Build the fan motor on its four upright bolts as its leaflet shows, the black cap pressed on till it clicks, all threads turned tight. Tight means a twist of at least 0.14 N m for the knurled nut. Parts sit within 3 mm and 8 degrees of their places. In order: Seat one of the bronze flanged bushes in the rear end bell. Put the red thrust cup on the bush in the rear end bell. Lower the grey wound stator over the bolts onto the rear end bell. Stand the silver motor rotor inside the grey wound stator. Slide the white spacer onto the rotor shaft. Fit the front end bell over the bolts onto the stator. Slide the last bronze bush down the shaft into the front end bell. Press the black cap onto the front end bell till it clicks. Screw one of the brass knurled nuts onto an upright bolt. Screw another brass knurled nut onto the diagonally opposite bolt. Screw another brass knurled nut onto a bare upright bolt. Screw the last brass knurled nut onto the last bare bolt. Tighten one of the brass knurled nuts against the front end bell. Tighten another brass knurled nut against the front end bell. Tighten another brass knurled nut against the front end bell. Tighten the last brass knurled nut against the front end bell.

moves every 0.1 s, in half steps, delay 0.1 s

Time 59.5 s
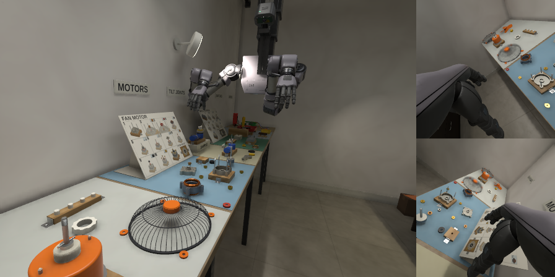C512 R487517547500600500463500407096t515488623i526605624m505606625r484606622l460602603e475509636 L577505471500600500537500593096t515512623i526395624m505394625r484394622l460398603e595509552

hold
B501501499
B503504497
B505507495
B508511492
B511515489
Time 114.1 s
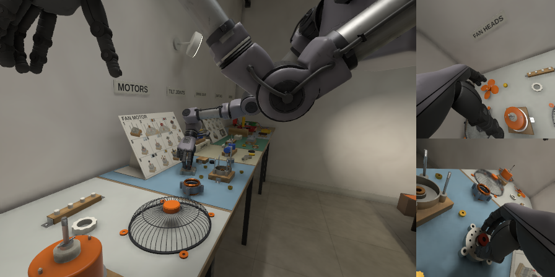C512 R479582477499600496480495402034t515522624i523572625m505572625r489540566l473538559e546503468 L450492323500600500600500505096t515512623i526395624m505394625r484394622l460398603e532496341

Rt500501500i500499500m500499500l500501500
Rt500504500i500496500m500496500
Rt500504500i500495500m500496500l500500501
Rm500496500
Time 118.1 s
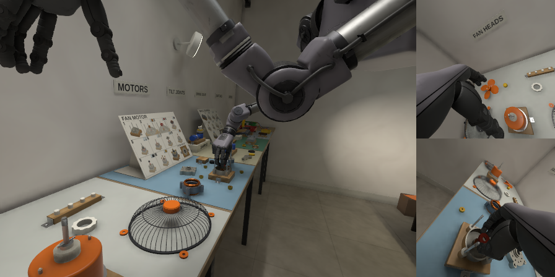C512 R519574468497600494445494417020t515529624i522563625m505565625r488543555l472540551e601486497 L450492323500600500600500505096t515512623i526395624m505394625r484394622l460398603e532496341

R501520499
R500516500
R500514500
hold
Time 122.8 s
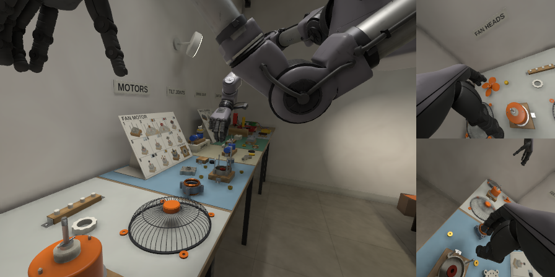C512 R517543456497600492460492409032t515523624i522570626m505570626r489540566l473537559e572434502 L456492317500600500600500505096t515512623i526395624m505394625r484394622l460398603e537496334

B485521499
hold
hold
hold
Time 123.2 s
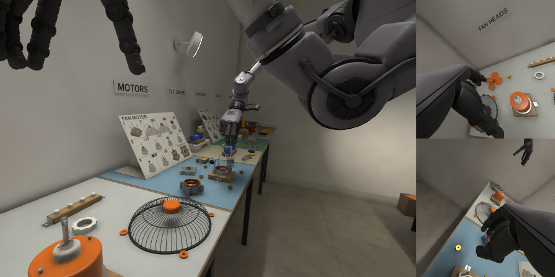C512 R525543446497600492459492409032t515523624i522570626m505570626r489540566l473537559e580434493 L464492307500600500600500505096t515512623i526395624m505394625r484394622l460398603e545496324

hold
hold
hold
hold
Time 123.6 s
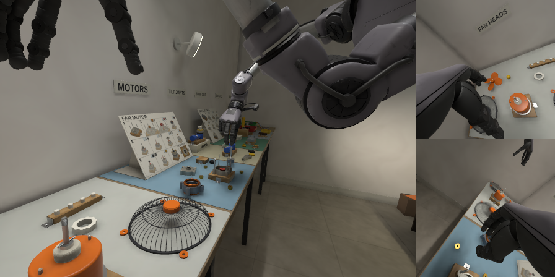C512 R524543447497600492460492409032t515523624i522570626m505570626r489540566l473537559e580434494 L463492308500600500600500505096t515512623i526395624m505394625r484394622l460398603e545496325

hold
R499504499500506497500t500497501i500503500m500503500
R494508497498514496500t500494501i501507500m500507500
R490512494497522495500t500491500i501510500m500510500e562566512
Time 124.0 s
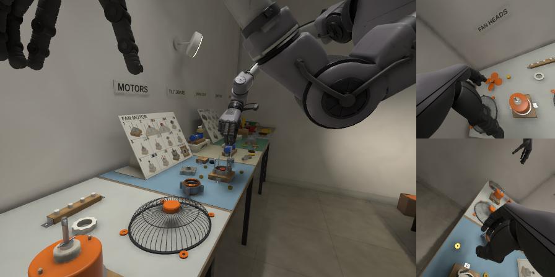C512 R524543447498600492458492410033t515523624i523570626m505570626r489540566l473537559e580435494 L463492308500600500600500505096t515512623i526395624m505394625r484394622l460398603e545496325

R485514492497528492500t500490500i501511500m500511500
R484516494495534490500t500489500i501511500m500511500
R483518492494536492500t500488500i501511500m500511500
R481518494495536493500t500488500i501511500m500511500
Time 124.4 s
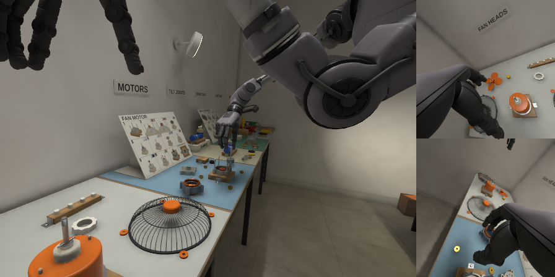C512 R521546445503599489438493422060t515510625i524585626m505585626r489540566l473537559e596454495 L463492308500600500600500505096t515512623i526395624m505394625r484394622l460398603e545496325

R483518492494536492500t500488500i501511500m500511500
R484518494494536492500i501508500
R484518494493534493500
R484518494491536495500
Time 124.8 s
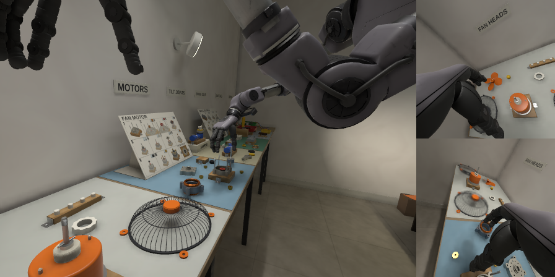C512 R518550444505599484421494439085t515497625i525597626m505597626r489540566l473537559e607473489 L463492308500600500600500505096t515512623i526395624m505394625r484394622l460398603e545496325

R484518494491536495500
R486518495491536495500
R487520494491534495500
R487518494491534495500
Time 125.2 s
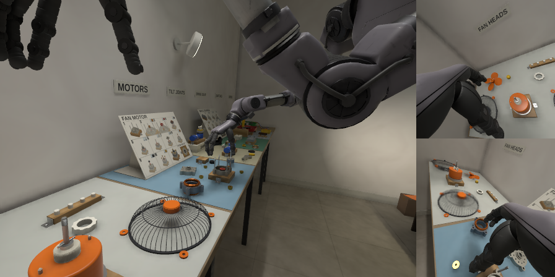C512 R515554442504597475406495466087t515496625i525598626m505598626r489540566l473537559e612487480 L463492308500600500600500505096t515512623i526395624m505394625r484394622l460398603e545496325

R484518494490534496500
R486518495490534496500
R485518492490534499500
R485518492490534499500
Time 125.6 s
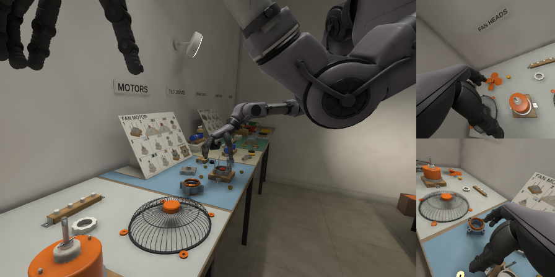C512 R511558441499594467400496492087t515496625i525598626m505598626r489540566l473537559e615498471 L463492308500600500600500505096t515512623i526395624m505394625r484394622l460398603e545496325

R487518494490534499500
R487518494490536499500
R488518492489536501500
R488518492490534502500
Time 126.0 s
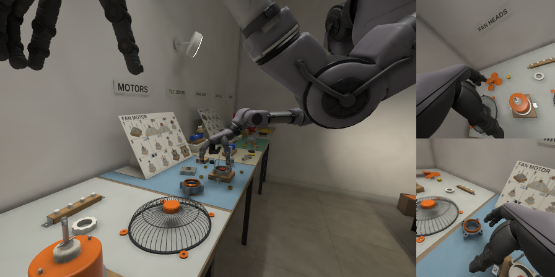C512 R508562439490591460402497518087t515496625i525598626m505598626r489540566l473537559e618507460 L463492308500600500600500505096t515512623i526395624m505394625r484394622l460398603e545496325

R487520494490534502500
R488518492489534503500
R488518492490534505500
R487520494490536505500
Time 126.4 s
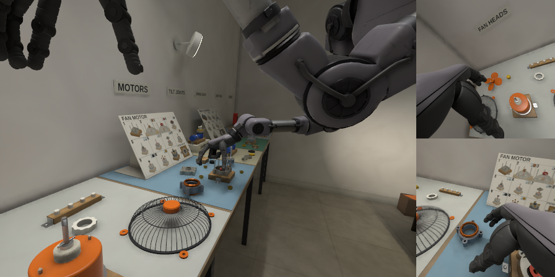C512 R505565437478587457410498543087t515496625i525598626m505598626r489540566l473537559e619514448 L463492308500600500600500505096t515512623i526395624m505394625r484394622l460398603e545496325

R485518492490534505500
R487518491490534505500
R488518492492536506500
R490520491492536506500
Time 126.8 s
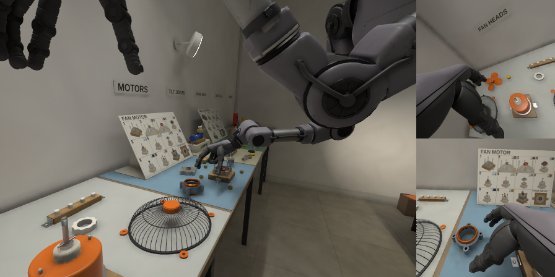C512 R501569436464583458424499565087t515496625i525598626m505598626r489540566l473537559e619519435 L463492308500600500600500505096t515512623i526395624m505394625r484394622l460398603e545496325

R488520489492534506500
R487518491493532507500
R488514492495530509500
R493512493496524507500
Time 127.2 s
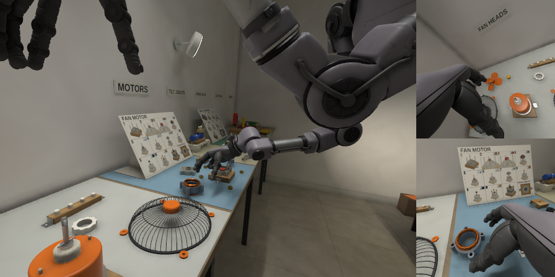C512 R499573434451579464440500580087t515496625i525598626m505598626r489540566l473537559e617523422 L463492308500600500600500505096t515512623i526395624m505394625r484394622l460398603e545496325

R494510495496516504500
hold
hold
hold
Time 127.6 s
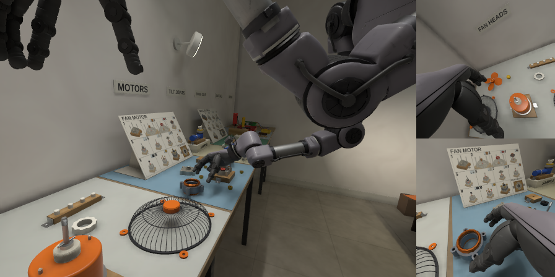C512 R497575433444577468450500587087t515496625i525598626m505598626r489540566l473537559e616524418 L463492308500600500600500505096t515512623i526395624m505394625r484394622l460398603e545496325

hold
hold
R487510491500502500500
R472522483
R465530479
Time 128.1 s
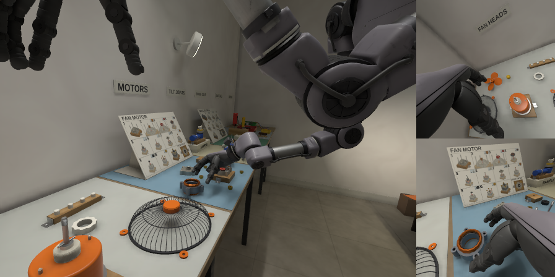C512 R495576432444577468451500587087t515496625i525598626m505598626r489540566l473537559e614524417 L463492308500600500600500505096t515512623i526395624m505394625r484394622l460398603e545496325

R469532483i500499500m500499500
R475532486t500503500i500496500m500497500
R481526488t500511502i500495501m500495500r500500499l500500499
R488516492t500499500i500501500m500500499r500499500l500501500
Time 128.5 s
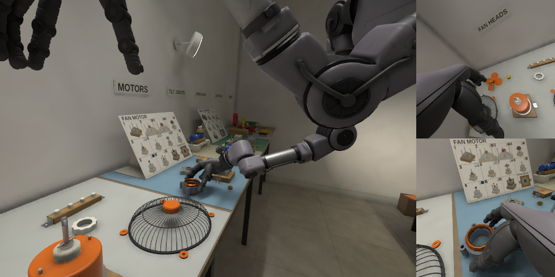C512 R489583428444577469451500587083t515498625i525596626m505596626r489540566l473537559e606525413 L463492308500600500600500505096t515512623i526395624m505394625r484394622l460398603e545496325

Rt500499499i500500499m500500499
R501502501t501511500i500494500m500493499r500500499l500500499
Rt500497499i500501499m500498500r500501500l500500501
Rt500498499i500499500m500497500
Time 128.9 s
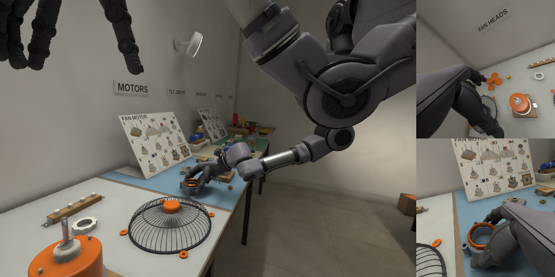C512 R488584428444577469451500587072t515505626i525592626m505591625r489540565l473538559e604525413 L463492308500600500600500505096t515512623i526395624m505394625r484394622l460398603e545496325

Rt500494499i500498500m500496501r500500501l500500501
R500500500t500497499i500495500m500495500
Rt500498500i500495500m500495500
Ri500496500m500501500
Ri500495500m500501500
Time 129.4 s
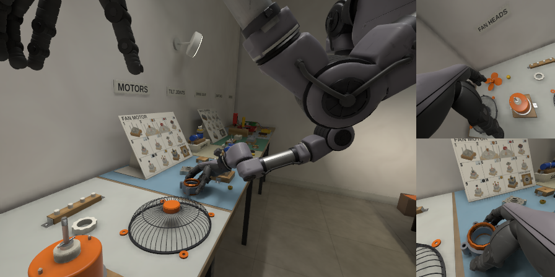C512 R488584428444577469451500587076t515497624i524589625m505588625r489540566l473538560e604525413 L463492308500600500600500505096t515512623i526395624m505394625r484394622l460398603e545496325

Rt500502500i500499500m500499500
Rt501518501i499492500m500490499r500500498l500500499
Rt502537498i499483499m500482497r500500497l500500497
Rt503550491i498475497m500475494r500500497
Ri498476497r500500497
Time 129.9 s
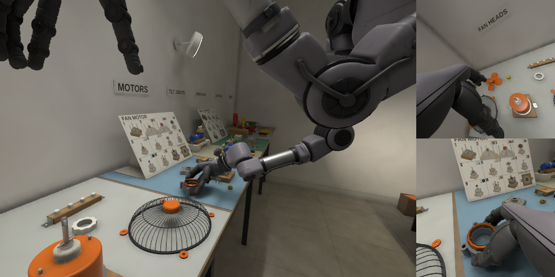C512 R488584428444577468451500587066t515505625i524586625m505586625r489540564l473538558e604525413 L463492308500600500600500505096t515512623i526395624m505394625r484394622l460398603e545496325

Rt504549488i498473496m500474493r500500497l500500498
Rt504548488r500500497l500500498
Rr500500497l500500498
Rr500501497l500500498
hold
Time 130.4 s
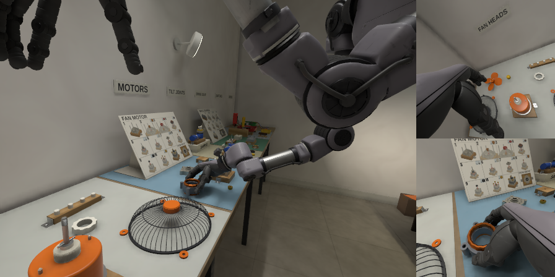C512 R488584428444577468451500587065t515506625i524585625m505586625r489540560l473538555e604525413 L463492308500600500600500505096t515512623i526395624m505394625r484394622l460398603e545496325

R500496500r500501498l500501498
R501480501
R506460505501504501500
R517440523501516501500t506548489i498474496r500501499l500501498
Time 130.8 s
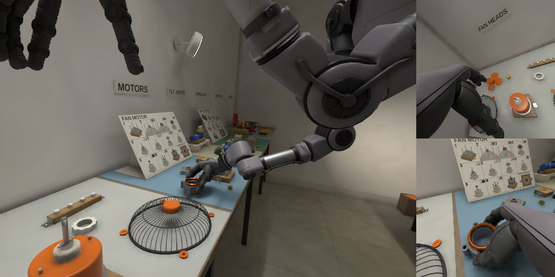C512 R488582428444577469452500587064t513506625i524585626m505586625r488541557l473539553e605525413 L463492308500600500600500505096t515512623i526395624m505394625r484394622l460398603e545496325

R533428541500528500500
R544424553500534500500
R547426555500536500500t508548489r500501499l500501500
R547434555501538501500
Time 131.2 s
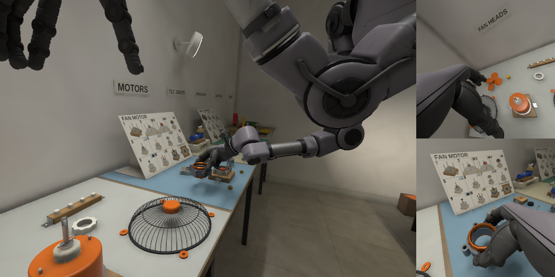C512 R496568437439577481470500596065t513506625i524585626m505586625r488542556l472539551e612525414 L463492308500600500600500505096t515512623i526395624m505394625r484394622l460398603e545496325

R547444555501540501500
R547460555501540501500
R546468557501538501500
R547480558500538500500
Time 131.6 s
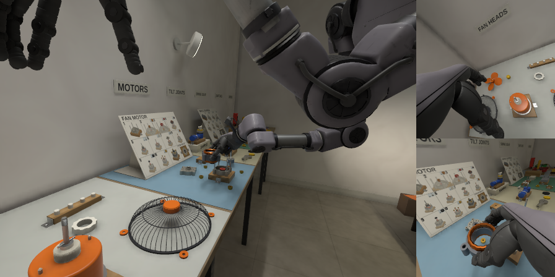C512 R506558449436577499499500600065t515506625i524585626m505585625r488543555l472540551e618523417 L463492308500600500600500505096t515512623i526395624m505394625r484394622l460398603e545496325

R546488557500538500500
R544496556501538501500
R540502552501536501500
R532502539501528499500
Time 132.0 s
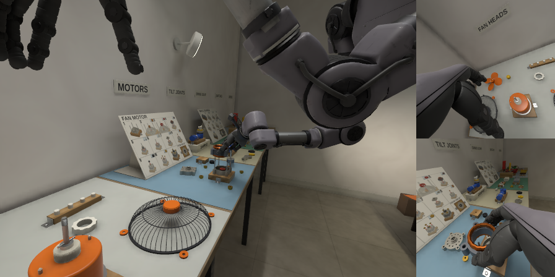C512 R516556462438576517526500597065t515506625i524585626m505585625r488543555l472540551e620522423 L463492308500600500600500505096t515512623i526395624m505394625r484394622l460398603e545496325

R521500527501518499500
R509498514500508500500
R503498505500504500500
hold
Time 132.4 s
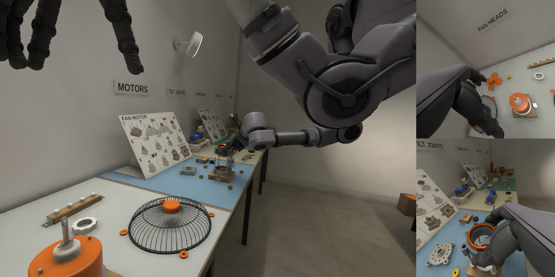C512 R520557467440577524537500593065t515506625i524585626m505585625r488543555l472540551e620521427 L463492308500600500600500505096t515512623i526395624m505394625r484394622l460398603e545496325

hold
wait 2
R499498501
hold
R499496501
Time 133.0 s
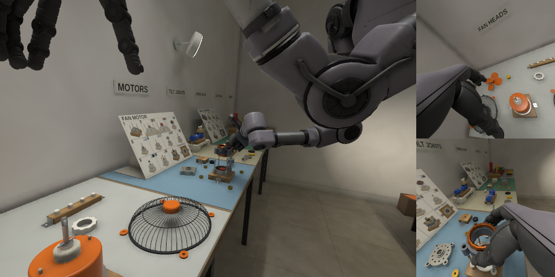C512 R520557467441577524537500593065t515506625i524585626m505585625r488543555l472540551e620521427 L463492308500600500600500505096t515512623i526395624m505394625r484394622l460398603e545496325

hold
hold
hold
R499508501
R497520503499498499500
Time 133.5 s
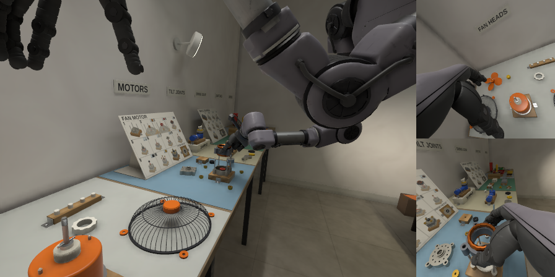C512 R520557467440577524537500593065t515506625i524585626m505585625r488543555l472540551e620521427 L463492308500600500600500505096t515512623i526395624m505394625r484394622l460398603e545496325

R499522501
R500516503
R501514501
R500516500
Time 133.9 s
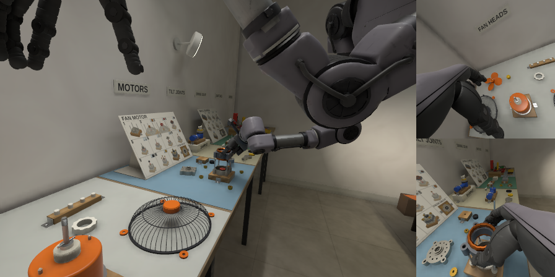C512 R520562468441577523537500593065t515506625i524585626m505585625r488543555l472540551e619521427 L463492308500600500600500505096t515512623i526395624m505394625r484394622l460398603e545496325

R500524500
R500530500
R500534500
R500536500
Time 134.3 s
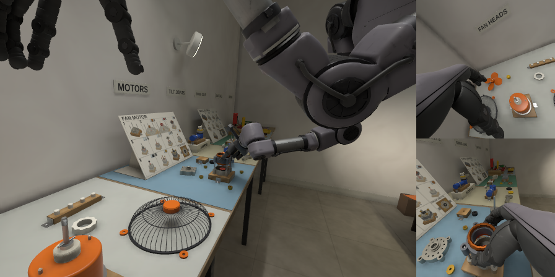C512 R520568468441577523537500593065t515506625i524585626m505585625r488543555l472540551e619522426 L463492308500600500600500505096t515512623i526395624m505394625r484394622l460398603e545496325

R500532500
R499528501
R499516501
hold
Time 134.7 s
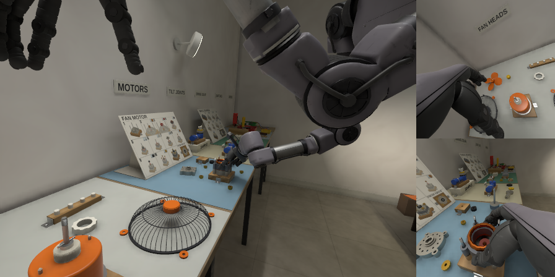C512 R520575468441577523537500593065t515505625i524585626m505585625r488543555l472540551e617522425 L463492308500600500600500505096t515512623i526395624m505394625r484394622l460398603e545496325

hold
R500500500t503526498i499487499m500487498
Rt499500500i500499500m500499500
Rt500499500i500501500m500501500
hold
Rt500501500i500501500m500501500
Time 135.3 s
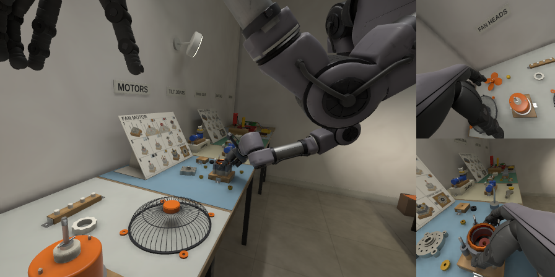C512 R520575468441577523537500593068t515503625i524586625m505586625r488543555l472540551e617522424 L463492308500600500600500505096t515512623i526395624m505394625r484394622l460398603e545496325

Rt501500500i500501500m500501500
Rt500496500i500505500m500505500r500500501
Rt500492500i501509500m500510500r500498505l500499504
Rt500494500m500508500r500499505l501498505
Rt500498500r500499505l501498506
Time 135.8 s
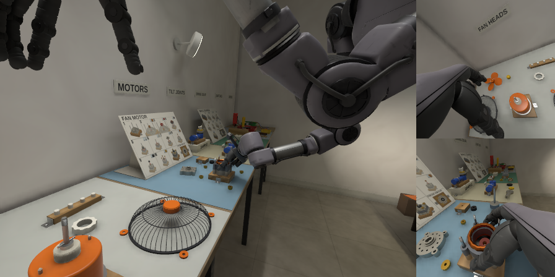C512 R519575468441577523537500593083t515497625i525594626m505594625r488542558l472539553e617522424 L463492308500600500600500505096t515512623i526395624m505394625r484394622l460398603e545496325

Rr500499505l500499504
Rt500502499r500499505l500499503
Rr500499504
hold
